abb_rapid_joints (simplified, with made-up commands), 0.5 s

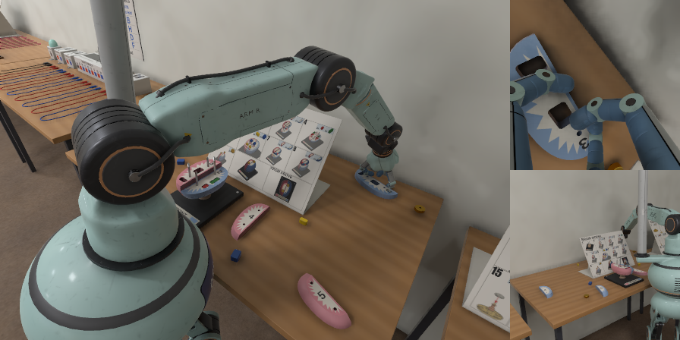R joints -24 71 53 8 21 44, 700 349 31, 42 28 -86, 83 -49 25, 48, tips 0 -33 138, -15 -9 114, -38 23 147. Torso joints 311. Base. Camera 119 -366 598, 14 80 -58, 99 -14 4
MoveAbsJ [-24.4,71.3,52.8,8.1,21.3,43.8], v10, fine, tool0;
g_MoveTo 47.6;
Set_thumb [0.0,-32.9,138.1];
Set_index [-15.2,-8.9,113.9];
Set_middle [-38.2,23.4,146.5];
Set_torso [311.1];
Set_base [0.0,0.0,0.0];

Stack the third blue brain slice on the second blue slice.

MoveAbsJ [-24.2,65.7,61.4,2.7,28.0,48.3], v150, fine, tool0;
Set_thumb [0.0,-32.8,137.0];
Set_index [-15.3,-8.9,113.7];
Set_middle [-39.8,20.8,146.5];
Set_base [-0.2,0.1,0.0];
